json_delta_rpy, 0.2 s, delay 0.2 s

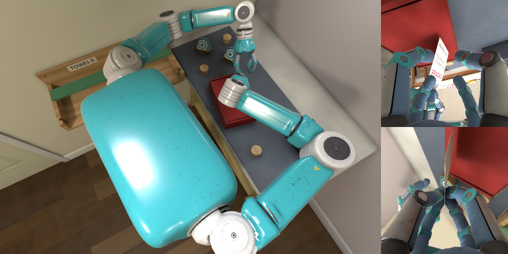R 413 99 179, 63 35 -70, -57 82 -10, 0, tips 0 -6 124, 7 0 123, 0 8 124, -7 0 123. L 481 150 158, -20 -57 -80, 95 10 -30, 40, tips 0 27 123, 27 0 123, 0 -26 123, -27 0 123. Base. Camera 5 -165 830, 20 31 -93, 84 -54 1

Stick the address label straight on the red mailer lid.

{"right": {"position": {"x": -7.8, "y": 2.6, "z": -11.2}, "rotation": {"roll": -0.2, "pitch": 0.0, "yaw": -0.1}}}
